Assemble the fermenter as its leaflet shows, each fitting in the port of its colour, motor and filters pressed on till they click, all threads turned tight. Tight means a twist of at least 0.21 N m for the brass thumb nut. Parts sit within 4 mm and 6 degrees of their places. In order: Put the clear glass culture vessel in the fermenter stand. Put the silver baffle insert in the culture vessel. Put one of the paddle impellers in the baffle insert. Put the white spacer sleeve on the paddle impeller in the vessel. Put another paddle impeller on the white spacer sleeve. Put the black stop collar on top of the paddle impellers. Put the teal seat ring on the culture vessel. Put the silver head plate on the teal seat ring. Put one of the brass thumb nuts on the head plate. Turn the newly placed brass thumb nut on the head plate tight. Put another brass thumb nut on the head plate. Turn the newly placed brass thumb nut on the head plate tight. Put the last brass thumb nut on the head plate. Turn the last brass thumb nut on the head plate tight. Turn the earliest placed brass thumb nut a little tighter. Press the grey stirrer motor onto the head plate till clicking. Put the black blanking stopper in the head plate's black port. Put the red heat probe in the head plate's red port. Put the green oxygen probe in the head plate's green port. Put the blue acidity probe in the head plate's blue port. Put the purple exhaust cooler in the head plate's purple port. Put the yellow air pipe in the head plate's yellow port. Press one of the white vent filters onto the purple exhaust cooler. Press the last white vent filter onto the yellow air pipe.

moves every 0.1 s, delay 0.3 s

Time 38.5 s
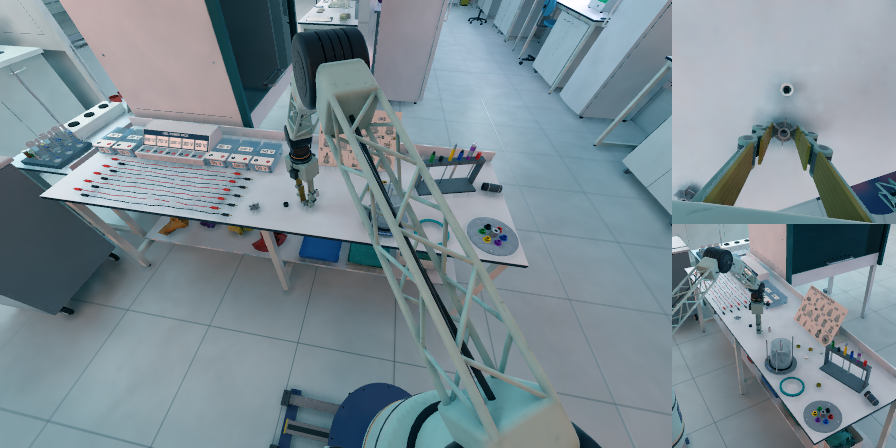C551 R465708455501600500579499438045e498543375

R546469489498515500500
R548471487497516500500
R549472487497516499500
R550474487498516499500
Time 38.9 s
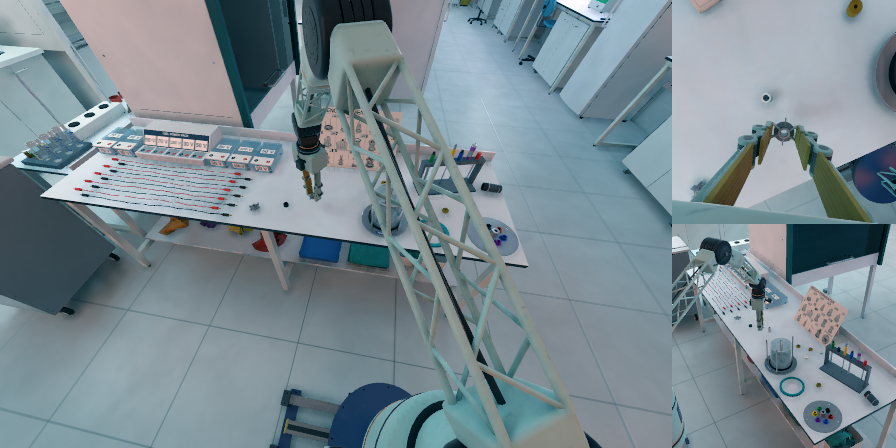C551 R476693453500600502570502429045e506527371

R550475487498516499500
R550475487498516499500
R550475487498516499500
R550475487498517499500
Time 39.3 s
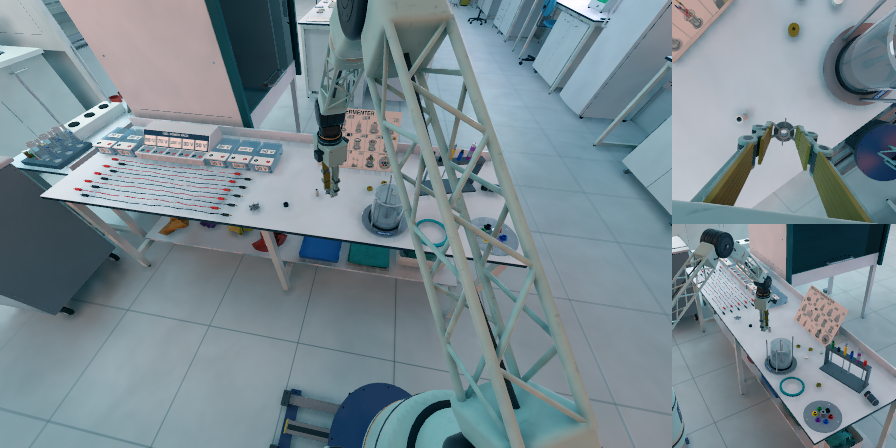C551 R496682447499600501552502415045e519513367

R550475487498517499500
R550474487498516498500
R550475487498516498500
R550476487498517499500
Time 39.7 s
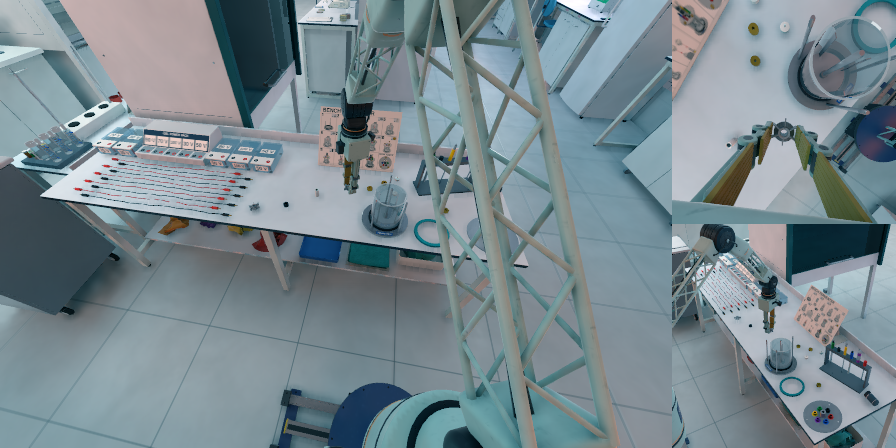C551 R517671442499600501530501405045e533501361

R551479487499517499500
R549483487499516499500
R540492490499513499500
R529501493498509499500
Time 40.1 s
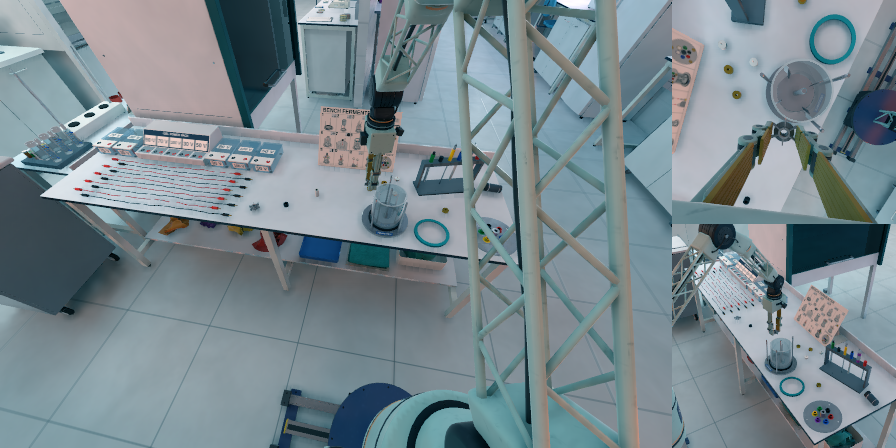C551 R538661437499600501507501400045e546491355

R515510497498505498500
R506512499
R501509500
hold
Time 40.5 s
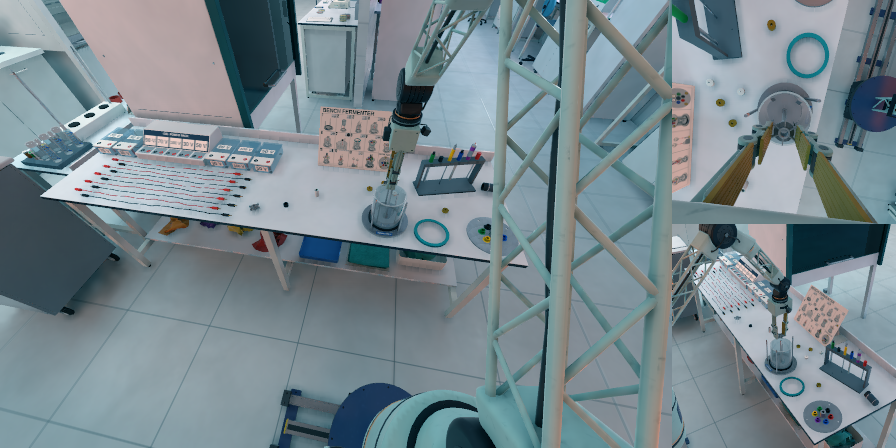C551 R554657433499600500488500401045e556487351

hold
hold
R500501501
R500502501
